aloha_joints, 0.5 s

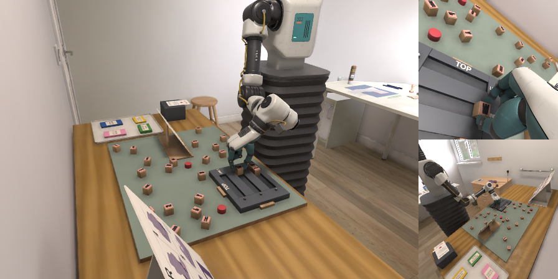R joints 13 8 86 -30 -99 87, 420 -392 57, -1 -1 -100, -6 -100 1, 10, tips 15 29 124, 16 63 125, 7 44 63, -10 43 56, -22 42 51. Torso joints 436. Base. Camera 1138 -700 534, -86 25 -44, 27 96 2
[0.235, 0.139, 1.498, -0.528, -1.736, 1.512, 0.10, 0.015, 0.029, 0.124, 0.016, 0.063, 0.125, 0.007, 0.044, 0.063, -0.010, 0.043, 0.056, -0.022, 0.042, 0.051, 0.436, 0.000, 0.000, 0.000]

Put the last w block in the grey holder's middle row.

[0.223, 0.139, 1.496, -0.526, -1.724, 1.519, 0.00, 0.015, 0.042, 0.121, 0.018, 0.049, 0.121, 0.007, 0.044, 0.063, -0.011, 0.043, 0.056, -0.022, 0.042, 0.051, 0.436, 0.000, 0.000, 0.000]
